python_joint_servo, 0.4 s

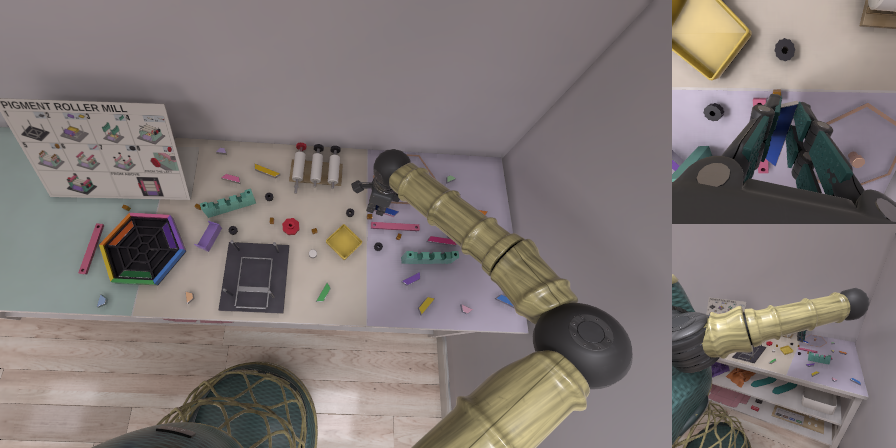R joints 102 46 58 94 -84 -65 -39, 800 -296 79, 3 -1 -100, 99 -12 3, 18. Torso joints 692. Base. Camera 367 -207 1000, 36 2 -93, 19 -98 5
arm.servo_j([1.777, 0.802, 1.013, 1.635, -1.471, -1.140, -0.677])
arm.gripper.move(0.018)
torso.move(0.692)
base.move(0.000, 0.000, 0.000)

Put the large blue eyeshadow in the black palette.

arm.servo_j([1.844, 0.732, 1.014, 1.789, -1.509, -1.162, -0.176])
arm.gripper.move(0.008)
